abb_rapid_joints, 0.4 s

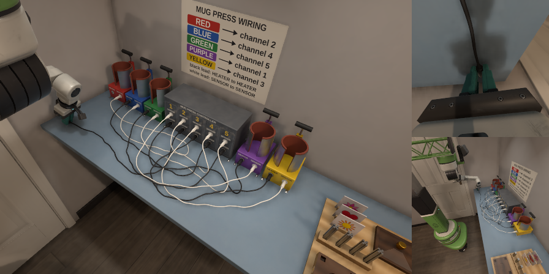R joints -99 65 103 75 -42 -71 -92, 590 492 17, -7 41 -91, -98 -18 0, 14. Torso joints 529. Base. Camera 228 -443 736, 63 36 -69, 55 -83 8
MoveAbsJ [-99.1,64.8,103.5,75.4,-41.6,-70.7,-91.7], vmax, fine, tool0;
g_MoveTo 14.5;
Set_torso [528.7];
Set_base [0.0,0.0,0.0];

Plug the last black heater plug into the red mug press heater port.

MoveAbsJ [-99.4,65.4,103.2,76.4,-42.0,-71.6,-91.7], vmax, fine, tool0;
g_MoveTo 0.0;
